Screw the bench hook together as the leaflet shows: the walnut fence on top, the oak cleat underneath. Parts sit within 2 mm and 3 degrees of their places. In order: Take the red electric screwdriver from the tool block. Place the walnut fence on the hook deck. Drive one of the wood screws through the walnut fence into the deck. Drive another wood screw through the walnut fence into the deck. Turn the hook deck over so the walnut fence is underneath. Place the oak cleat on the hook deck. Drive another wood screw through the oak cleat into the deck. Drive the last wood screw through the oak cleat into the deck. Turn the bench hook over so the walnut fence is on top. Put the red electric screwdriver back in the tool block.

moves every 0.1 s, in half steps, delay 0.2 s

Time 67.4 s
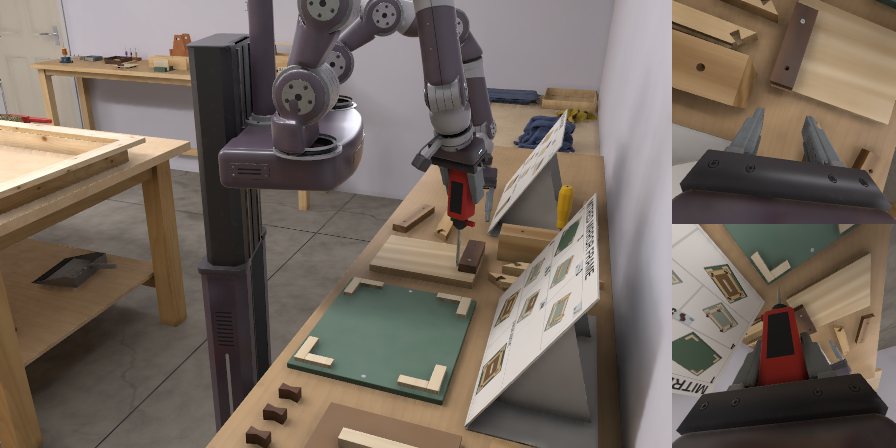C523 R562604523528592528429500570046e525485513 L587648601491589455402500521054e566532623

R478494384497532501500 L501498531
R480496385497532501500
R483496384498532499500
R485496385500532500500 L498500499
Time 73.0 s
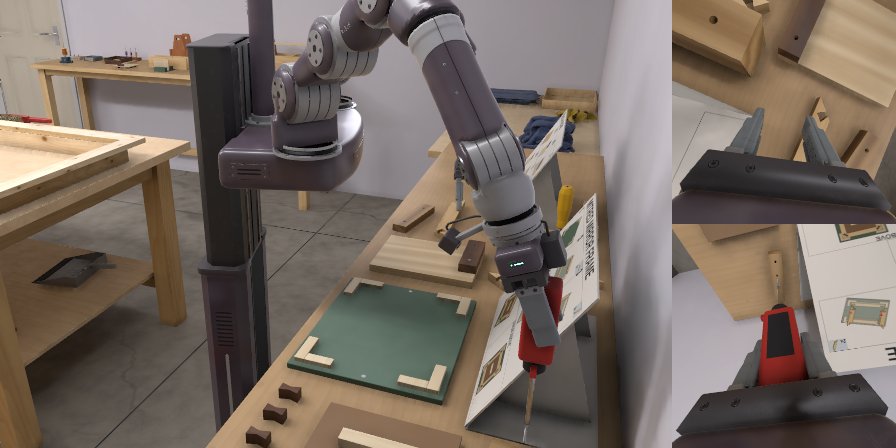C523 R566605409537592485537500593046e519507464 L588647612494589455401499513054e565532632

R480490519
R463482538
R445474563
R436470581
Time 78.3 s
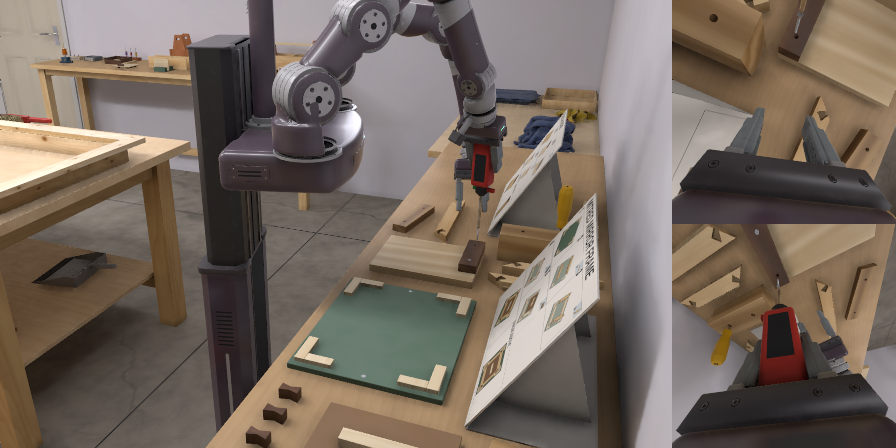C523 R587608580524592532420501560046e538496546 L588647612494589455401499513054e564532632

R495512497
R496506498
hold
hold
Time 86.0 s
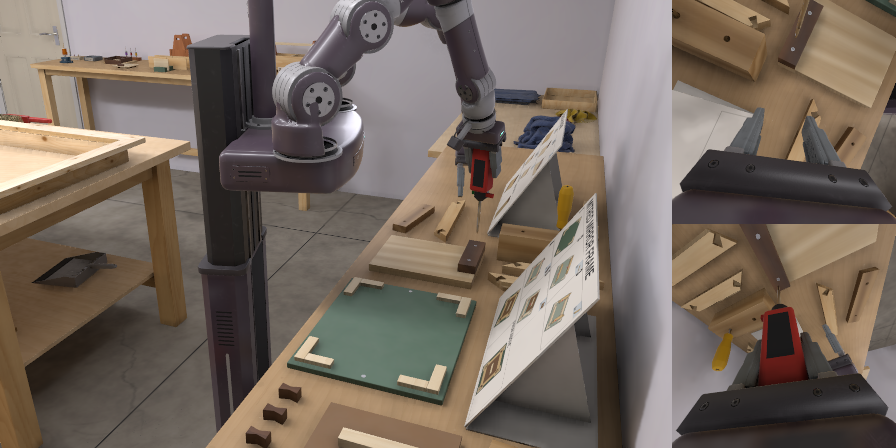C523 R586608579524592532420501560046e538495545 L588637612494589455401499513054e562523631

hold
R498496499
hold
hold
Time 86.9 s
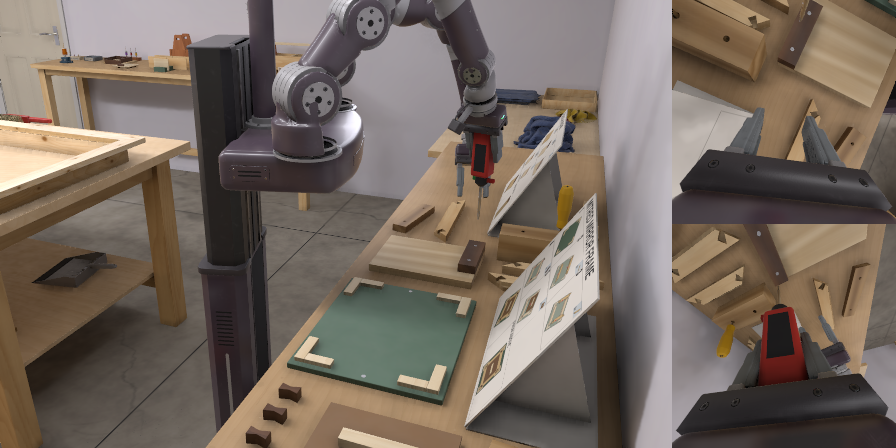C523 R586601579524592532420500560046e534492543 L588637612494589455401499513054e562523631

hold
B499498500
B497491500
B493481500
B489471500
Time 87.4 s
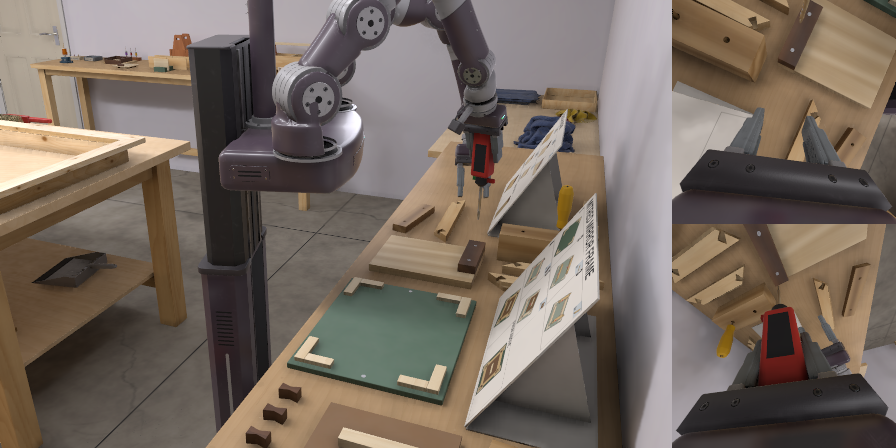C523 R586601579524592532420500560046e533491542 L588637612494589455401499513054e561523630

B485462499
B483455499
B480447500
B479442500
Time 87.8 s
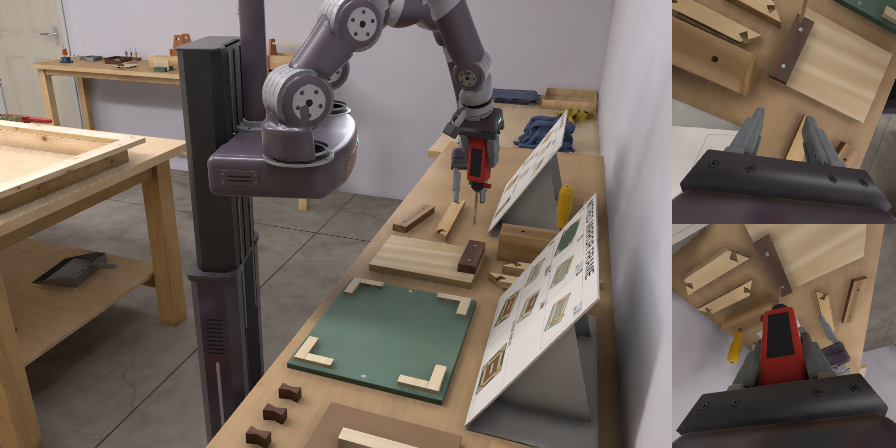C523 R581601568524592532420500560046e528491532 L583637601493589455401499513054e556523620

B477438499
B476437499
B476437500
B476438500
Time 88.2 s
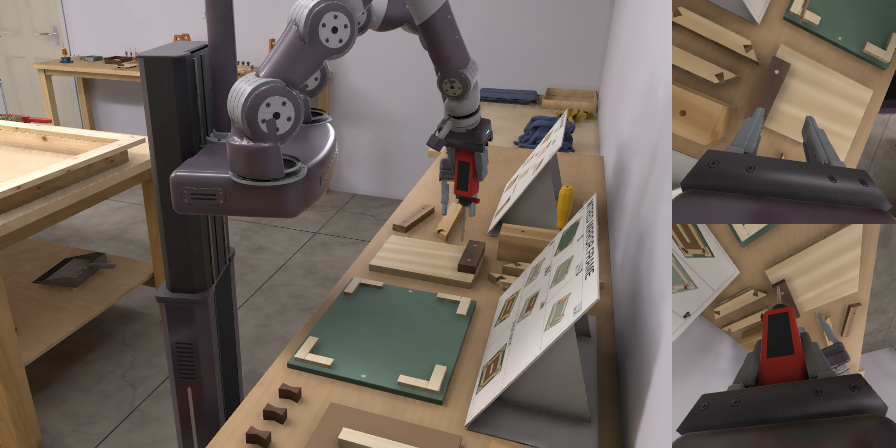C523 R567601541524592532420500560046e513491502 L569637574493589455401499513054e541523590

B478441499
B479444499
B482451500
B484459500
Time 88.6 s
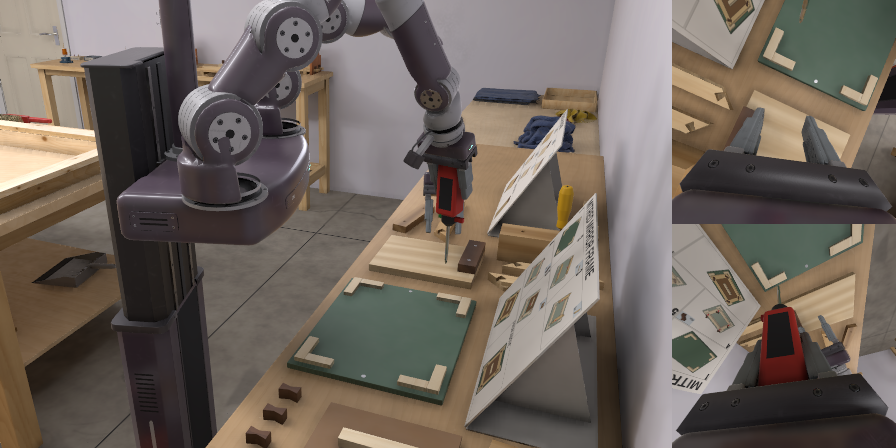C523 R555601519524592532420500560046e503492484 L558637552494589455401499513054e531523571

B487467500
B491475500
B495485500
hold
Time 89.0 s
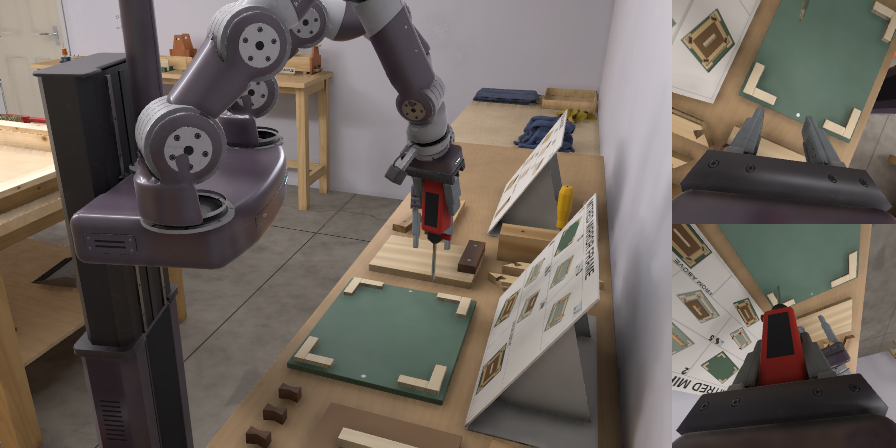C523 R546601500524592532420500560046e494492466 L549637534494589456401499513054e522523554

hold
hold
hold
hold
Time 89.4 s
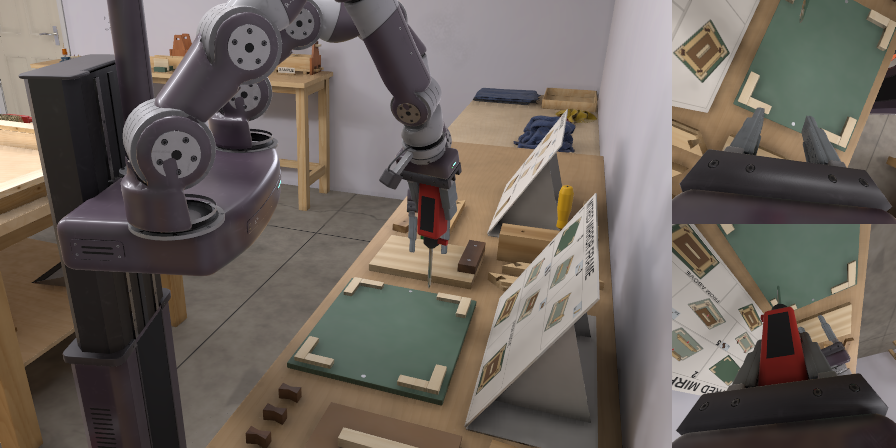C523 R545601497524592532420500560046e493492462 L547637531493589455401499513054e521523550

hold
hold
hold
hold
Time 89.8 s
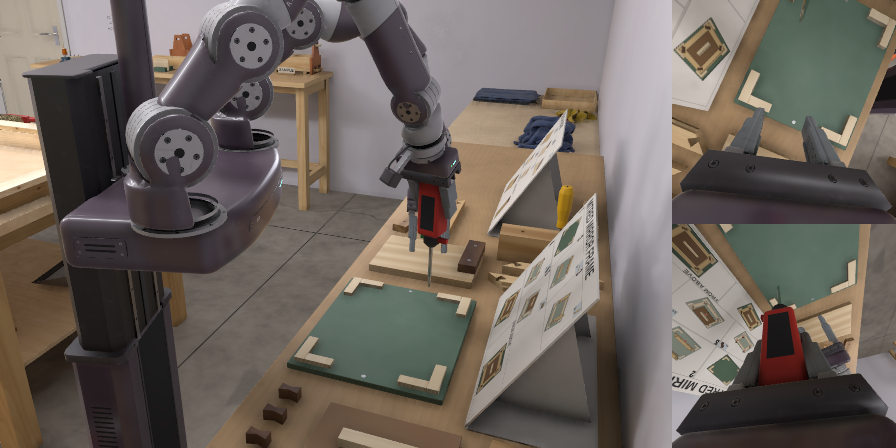C523 R545601498524592532420500560046e492491462 L547637531494589455401499513054e521523550

hold
L511504514507504499500
L529510533515508496500
L548518553520512494500
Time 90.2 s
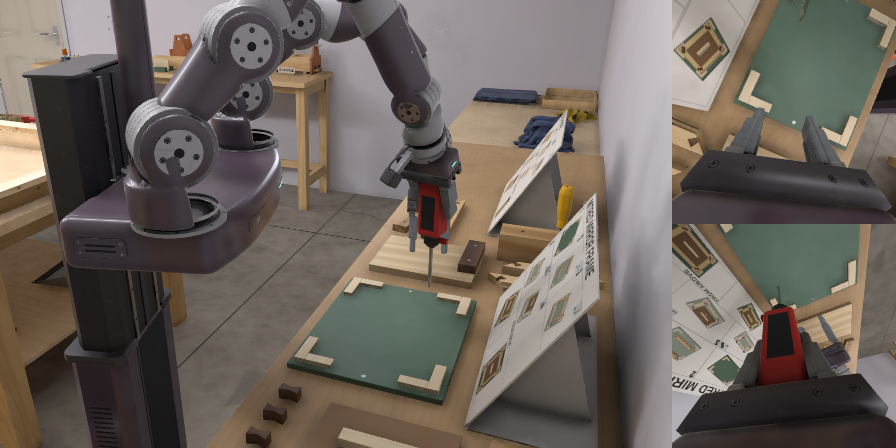C523 R545601498524592532420500560046e493492462 L547637531493589456401499514054e521524550

L563524569528514493500
L570528578531514490500
L571526579533516491500
L570524578533516491500
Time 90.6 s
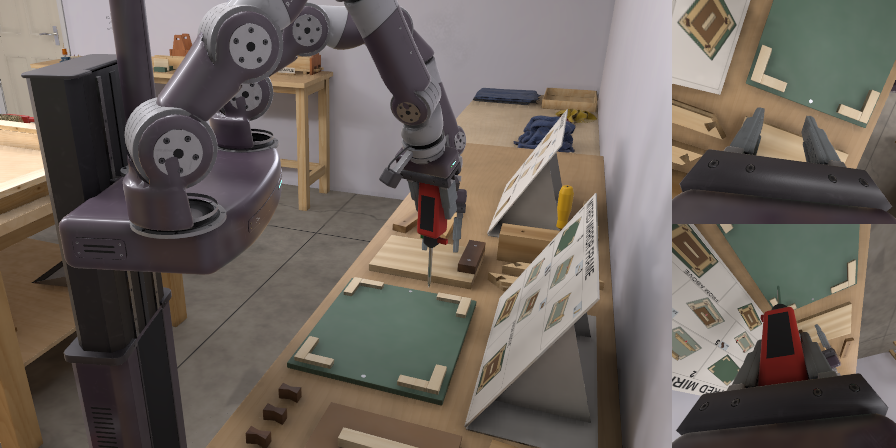C523 R545601498524592532420501560046e492492462 L559642544494596471403500523054e526530552

L569524576531516490500
L556520561527514490500
L540512543521510492500
L520504523
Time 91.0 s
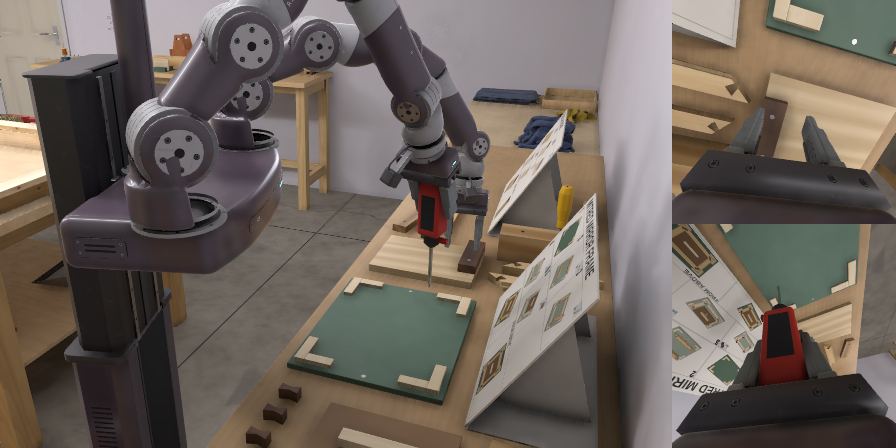C523 R545601498524592532420501560046e492491462 L573647558497599490406500533054e529538553

hold
L498498499503500499500
hold
hold
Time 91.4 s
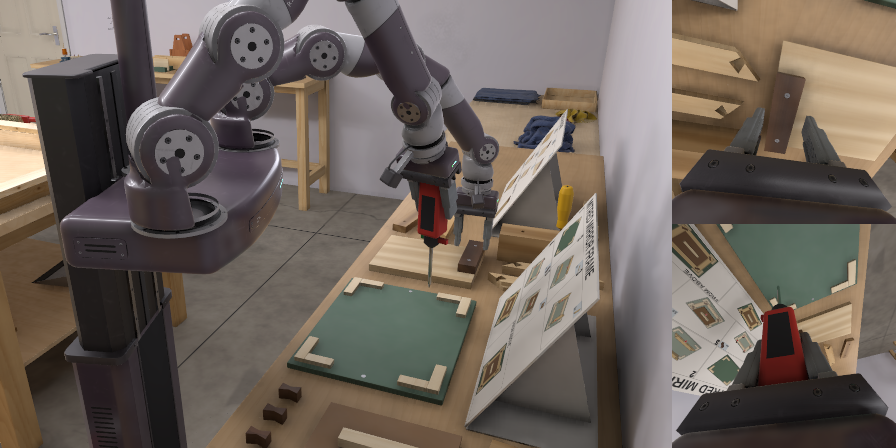C523 R545601498524592532420500560046e492491462 L578649565500600499407500537054e530543553

hold
L498506495500502500500
L497516492
L495526491
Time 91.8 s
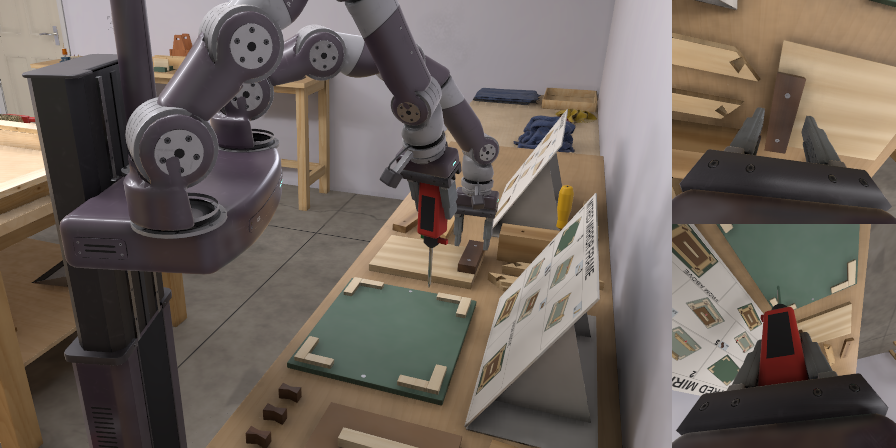C523 R545601498524592532420500560046e492492462 L578650564500600500407500538054e530543553

L494530493500502500500
L495530496
L497528497
L498516499
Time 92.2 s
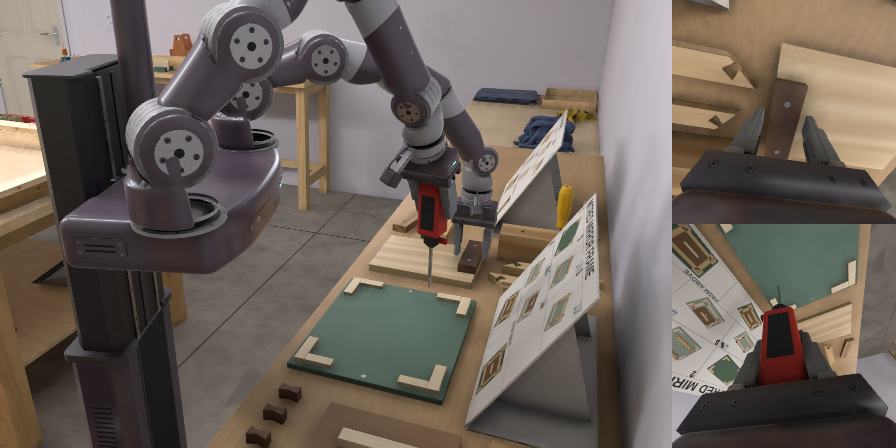C523 R545601498524592532420500560046e492491462 L578656563500600500408500539054e531547552

L498502499
hold
L496496498499500497460
L496498498500500500460
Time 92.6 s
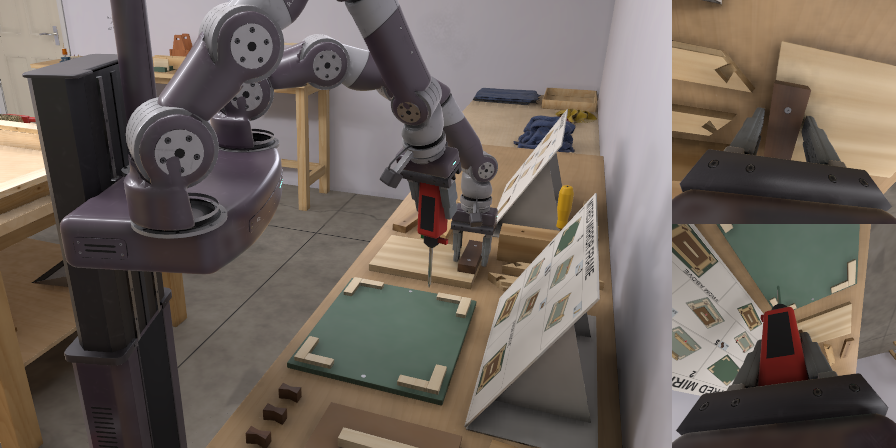C523 R545601498524592532420500560046e492491462 L578659563500600500408500539054e531551552

L496498498500500500460
L499498497500500500490
L499498497500500500490
L499498497500500500490
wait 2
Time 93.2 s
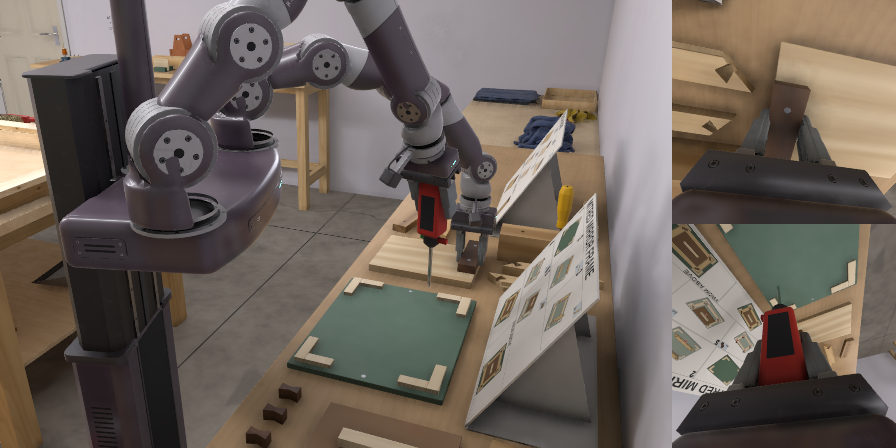C523 R545601498524592532420501560046e492492462 L578659563500600500408500539039e531551553

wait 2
L498488499
L496476498
L498460499
L496448498
L496440498
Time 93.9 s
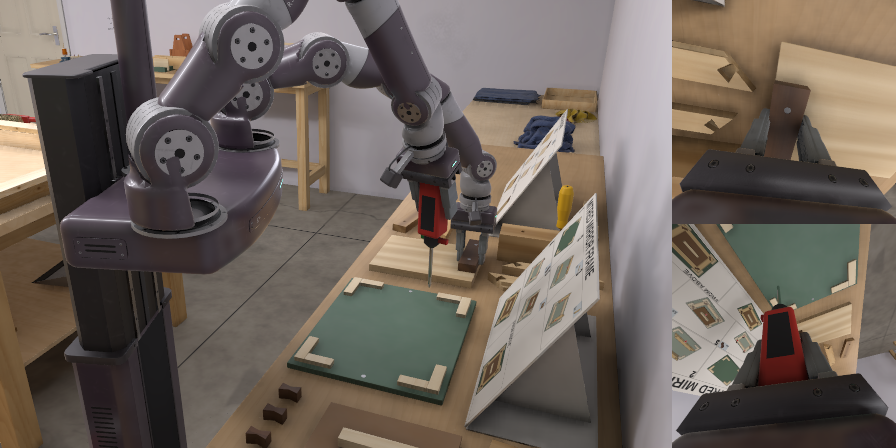C523 R545601498524592532420500560046e492491462 L578657563501600499408502539039e531547553

L495446497
L496456498
L496470498
L496480498
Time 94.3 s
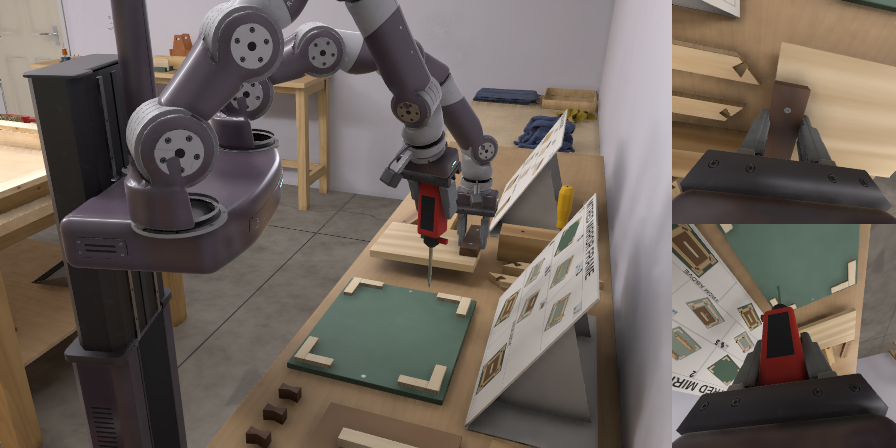C523 R545601498524592532420500560046e492491462 L578647563501600499408502539039e530540552

hold
hold
hold
L484494492503512503500
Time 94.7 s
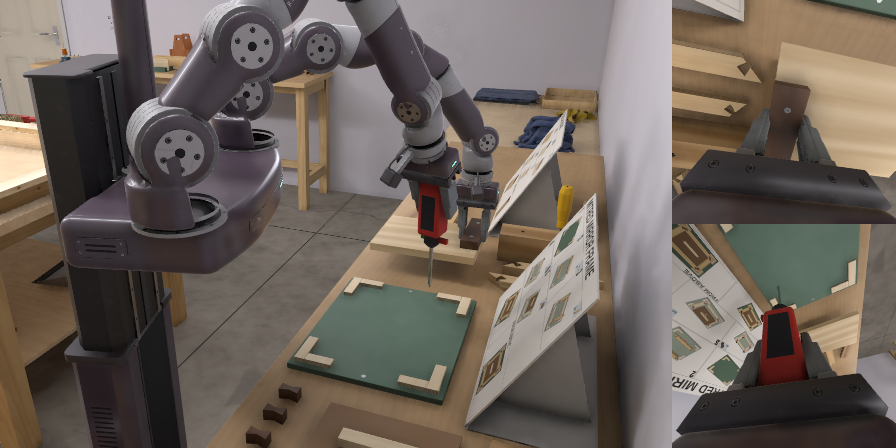C523 R545601498524592532420500560046e492491462 L578644563501600499408502539039e529537552

L469494486503526503500
L453494478502540505500
L442494473502550505500
L434494472502556505500
L430494474502556505500
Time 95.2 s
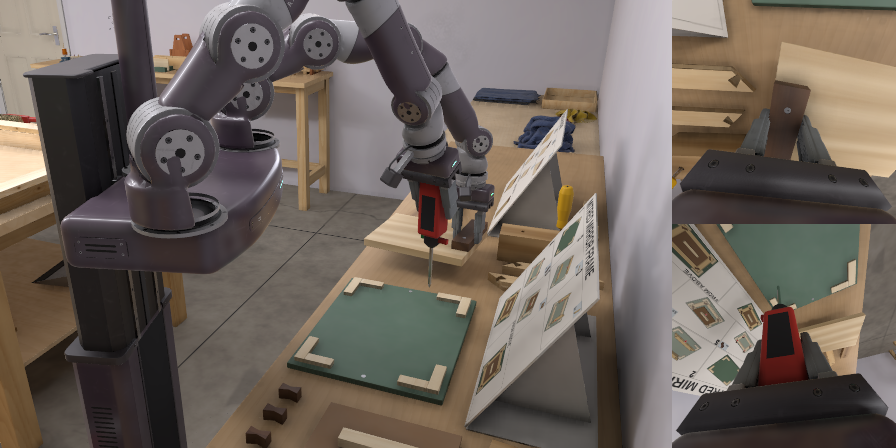C523 R545601498524592532420500560046e492491462 L572644560501600500419501559039e527531550

L426494479502556505500
L423494485503556503500
L418494491503556503500
L417494495502556505500
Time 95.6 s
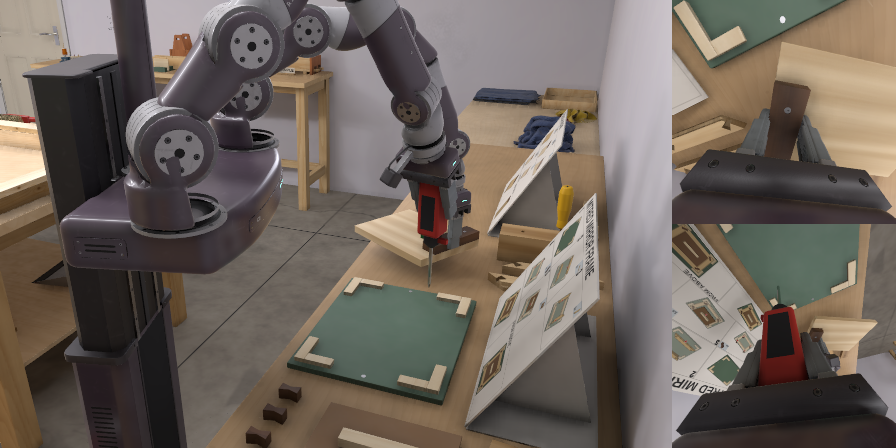C523 R545601498524592532420500560046e492491462 L559644556501600499448501585039e524526549

L416494501502556505500
L416494505503556503500
L415494512504556502500
L417494517504556502500
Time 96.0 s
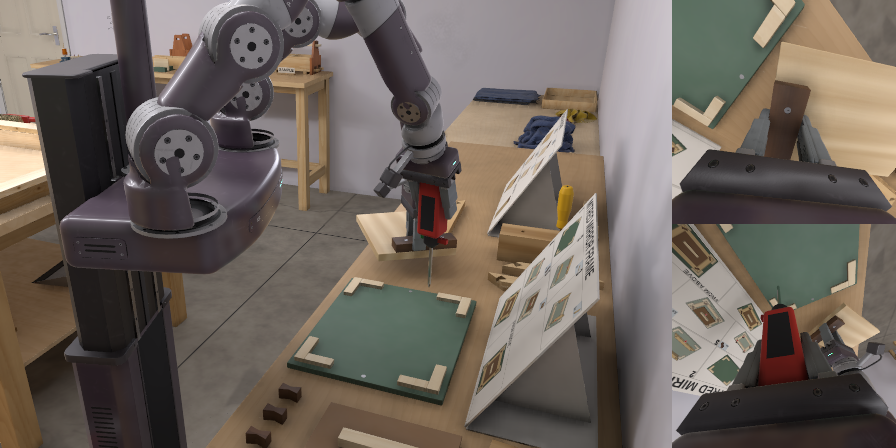C523 R545601498524592532420500560046e492492462 L540644555500600499495501600039e518520551

L423494519503556503500e469494525
L431496521501556503500e457498522
L444494525502556501500e456500524
L453492527502556501500e467498529
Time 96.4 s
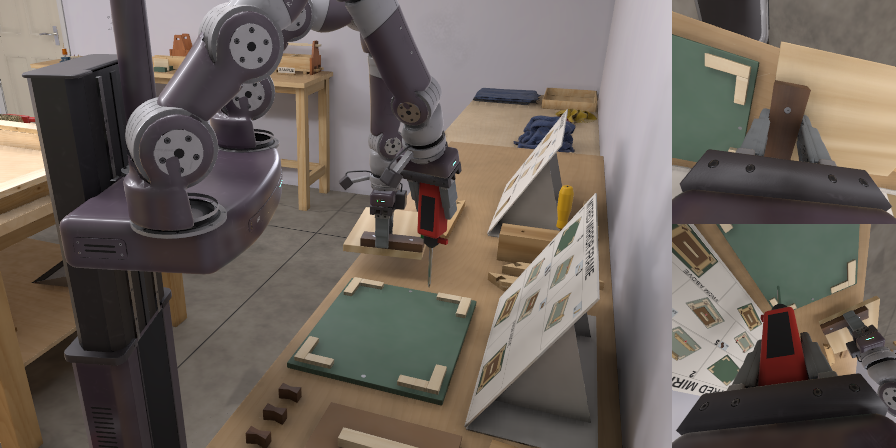C523 R545601498524592532420500560046e492492462 L525644559499600500532500595039e514518555

L462490531502556501500e463498527
Re502500501 L469490539504556500500e455498521
L470492541504558500500e459500523
L472492542504556500500e464500525
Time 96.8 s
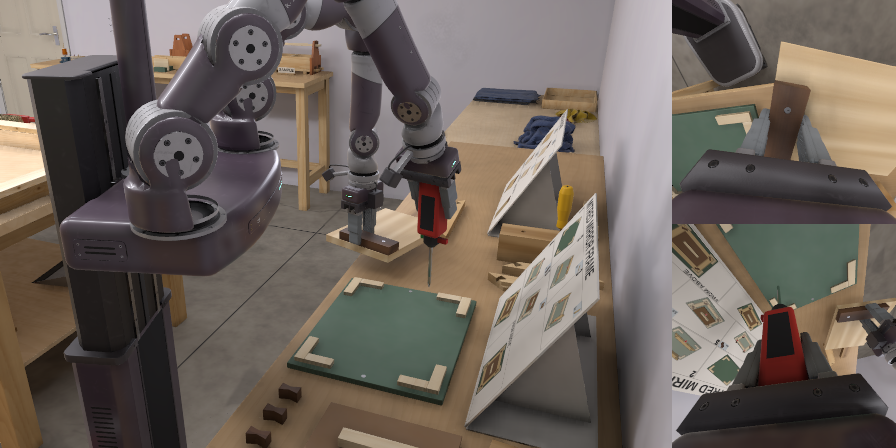C523 R545601498524592532420500560046e492492462 L513644564498600498569502572039e508517562

L477492545503556497500
L483490547503556497500
L487492547503554499500
L493494549503554499500
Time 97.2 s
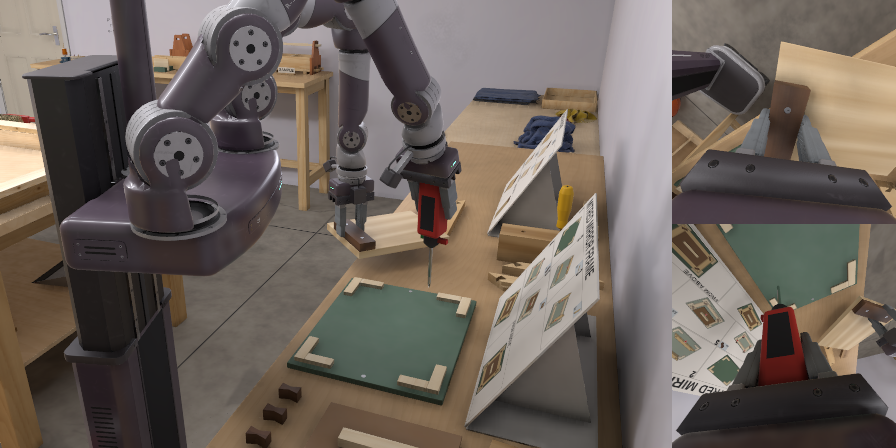C523 R545601498524592532420500560046e492492462 L507644574498600499596502529039e502517571

L499494550502554496500
L502496549502554496500
L504512544502548496500
L506530536502538496500
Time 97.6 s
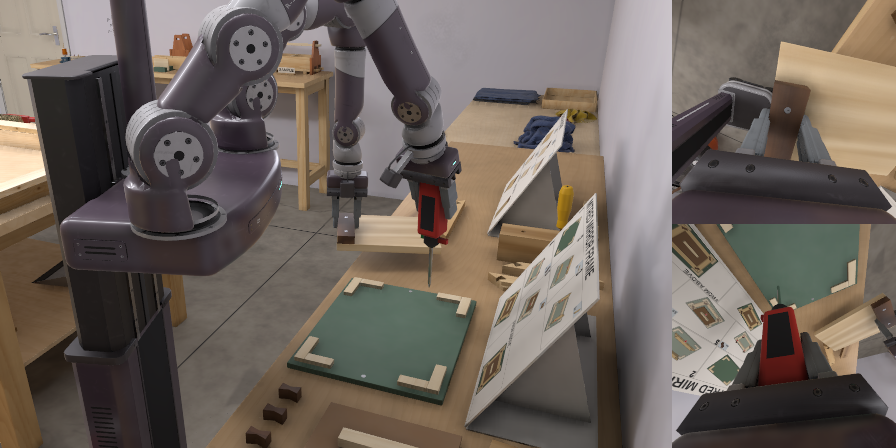C523 R545601498524592532420500560046e492492462 L506644585497600499599503487039e502518581

L504544520502522496500
L502550505
L499540497
L497530497497500492527
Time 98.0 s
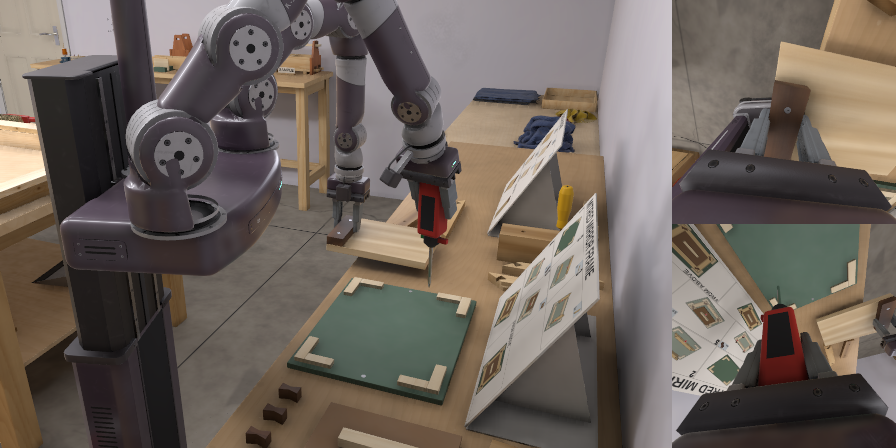C523 R545601498524592532420500560046e492492462 L507652591496600501593504463039e503525584

L496514498
hold
L499498497
hold
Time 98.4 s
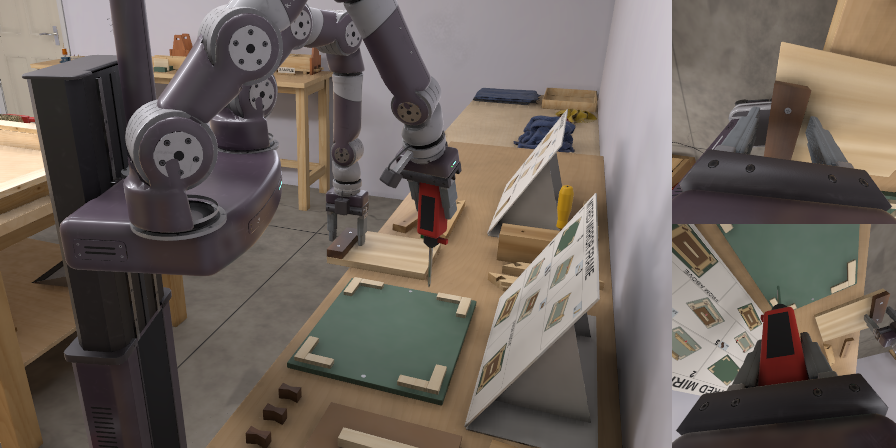C523 R545601498524592532420500560046e492492462 L507659591500600500593500463066e501532585

hold
hold
L496480498
L496462498500500496500
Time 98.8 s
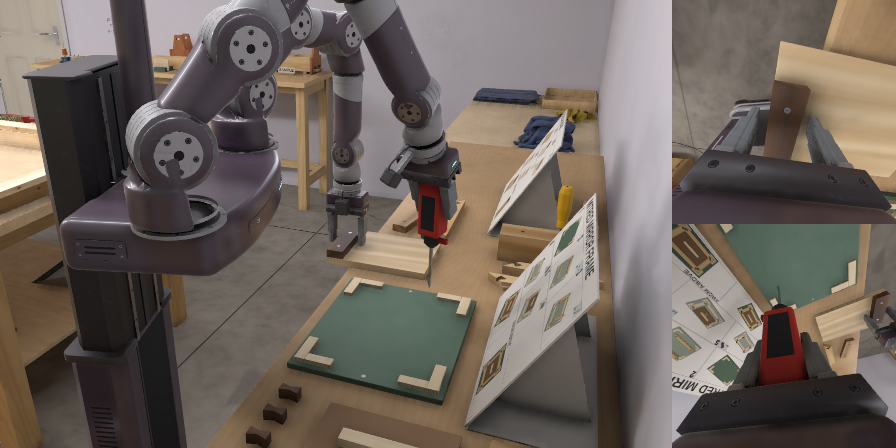C523 R545601498524592532420500560046e492492462 L507659591500600500593500463066e501532585

L492454503494500484500
L485454509488500468500
L478470514483500455500
L474486514480500449500
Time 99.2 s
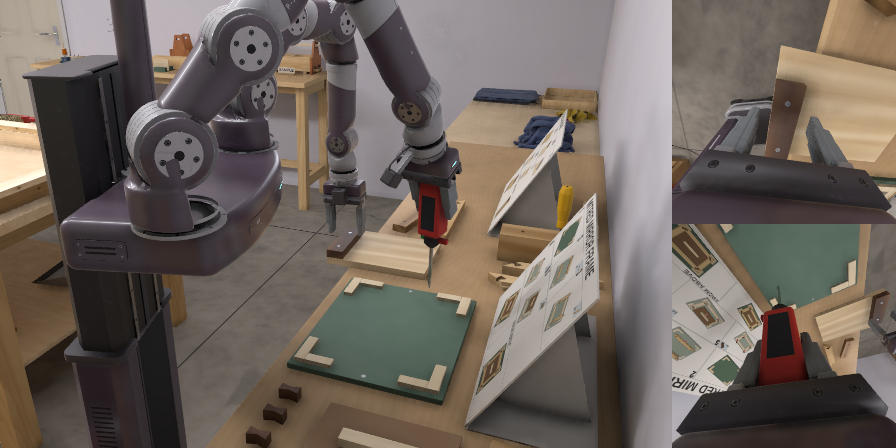C523 R545601498524592532420500560046e492492462 L506652592508600497593492463066e498526586

L473498512479500446500
L475502511479500444500
L477508507479500444500
L477514503480500447500
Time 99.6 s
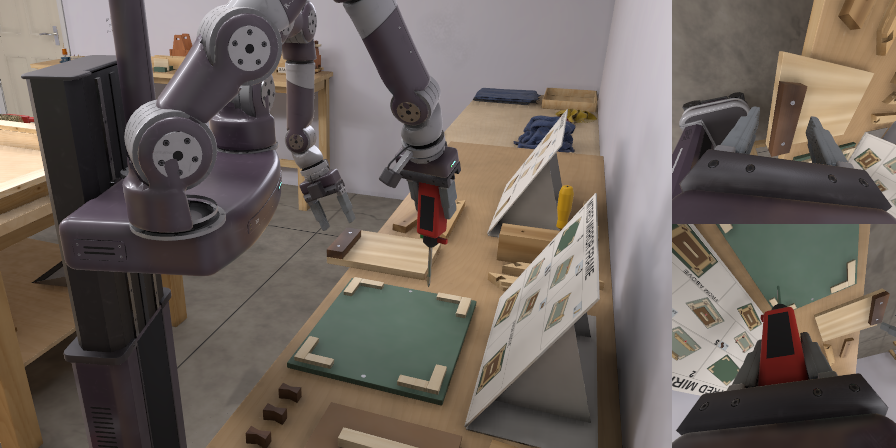C523 R544601498524592532420500560046e492492462 L502649595544588483582453468066e477527598

L480518500480500447500
L484518497479500446500
L487520494479500444500
L490522493480500447500
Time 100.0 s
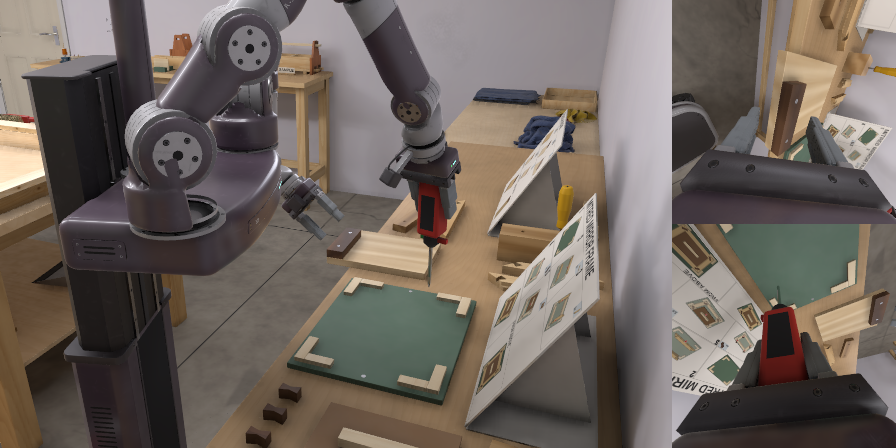C523 R545601498524592532420500560046e492492462 L498653596577555469551417480066e452552609

L495524491480498447500
L502522492480498447500
L505514494484500458500
L507508494488500468500
